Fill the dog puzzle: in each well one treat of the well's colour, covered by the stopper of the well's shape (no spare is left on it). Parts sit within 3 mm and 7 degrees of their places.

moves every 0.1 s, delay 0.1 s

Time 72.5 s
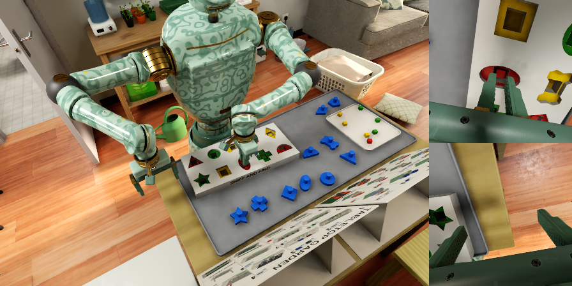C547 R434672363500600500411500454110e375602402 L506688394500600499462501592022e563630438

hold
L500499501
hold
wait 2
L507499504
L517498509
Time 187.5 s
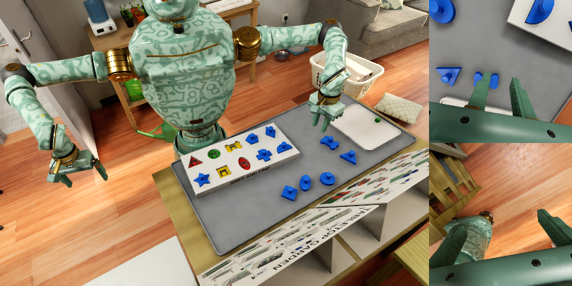C547 R370673370500600500401500484110e327602426 L582674417500600500451500587030e593616488

L534524508500509500500
L522527505500507500500
L510523503500506499500
L503516501500504499500
L500509500
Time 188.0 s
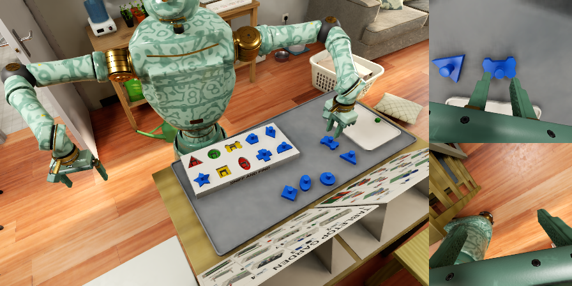C547 R371673370500600500401500484110e327602426 L593685419500600501462499592030e593615490

hold
hold
hold
L500505500
L501511500
L500516500499500500500
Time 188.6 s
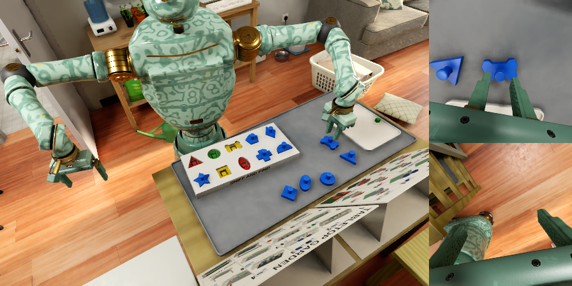C547 R370673370500600500401500483110e327602426 L593688419500600500462500593030e593616489

L500517500
L500511500
L500504500
hold
hold
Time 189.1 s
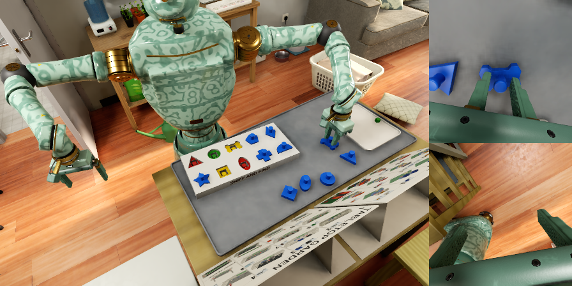C547 R371673370500600500401500483110e327602426 L593695418500600500462500593030e593617488

L500500501500500500470
hold
hold
hold
L500499500
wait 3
L499490500
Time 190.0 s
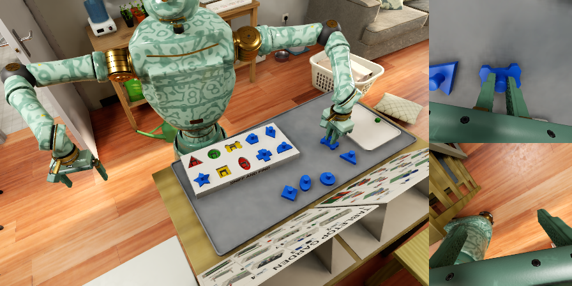C547 R370673370500600500401500484110e327602426 L593695419500600500462500593017e593617488

L498480500
L492471500500497500500
L483467500500493500500
L470469500501489500500
L459476499501486500500
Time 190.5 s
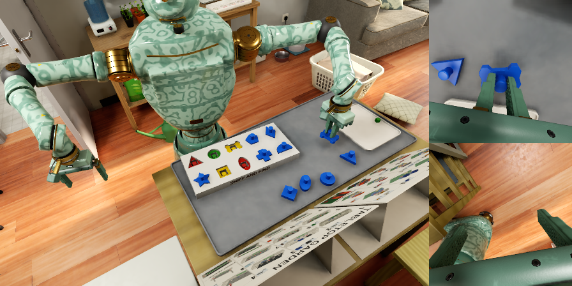C547 R371673370500600500401500484110e327602426 L587681418501600499455501589017e593615490

L454484499500483501500
L451490499500482501500
L450495499500482501500
L450498499500482501500
L449499499501482501500e501511469
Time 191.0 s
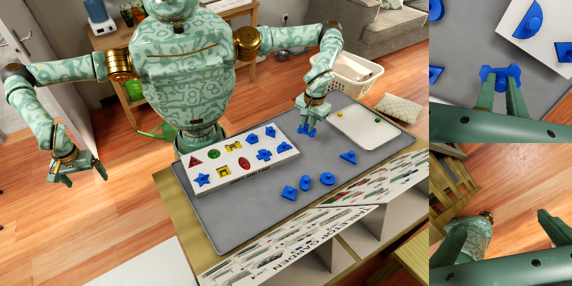C547 R370673370500600500401500484110e327602426 L564675418501600499432501573017e593618485

L450500499501482501500
L450499498500481500500
L451500497500481501500
L451500493500481501500
L450501492500481501500
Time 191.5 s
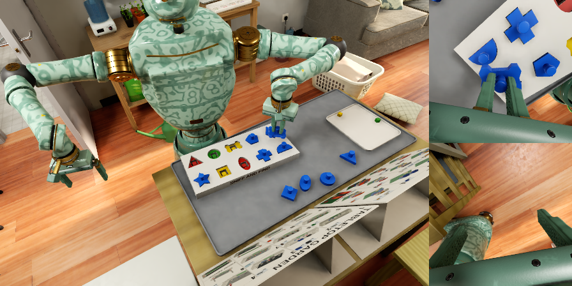C547 R371673370500600500401500483110e327602426 L534675416500600500409500542017e590625457

L450501494500482500500
L450502498500482501500
L451505502500481501500
L455508505500482501500
L464512505500485501500
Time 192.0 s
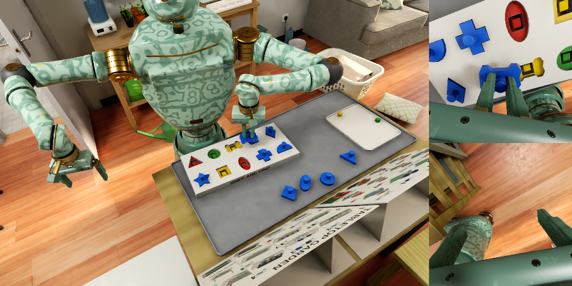C547 R370673370500600500401500484110e327602426 L509676415501600500401501512017e578626434

L475515505500488501500
L487514503500492501500
L496510501500495501500
L500505501
hold
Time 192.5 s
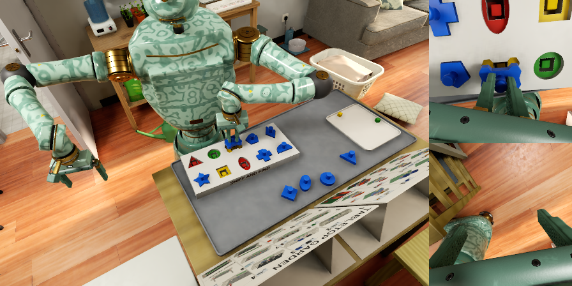C547 R370673370500600500401500483110e327602426 L497683416500600500400500492017e569630424

hold
L500499500
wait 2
L500501498500499500500
L500504497500499499500
L500506498
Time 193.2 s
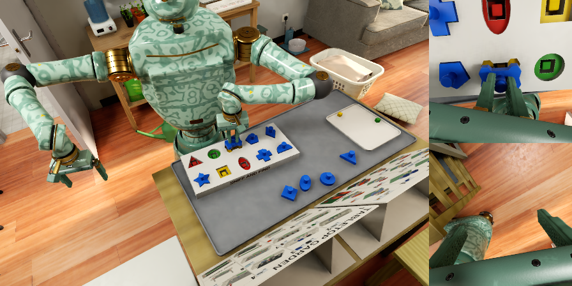C547 R370673370500600500401500484110e327602426 L497684416500600500400500491017e568631424

L500506500
L500506500
L500506501
L500505501
L500503500
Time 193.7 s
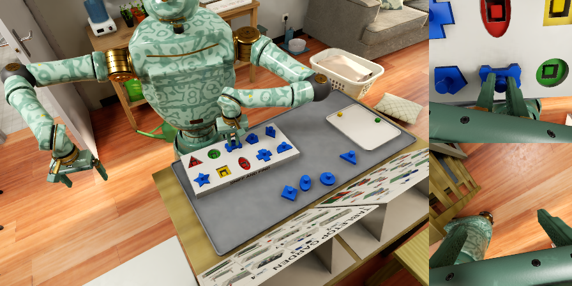C547 R370673370500600500401500483110e327602426 L497687415501600500400501491017e568633424

hold
hold
L500500501
hold
L500500501500500500513
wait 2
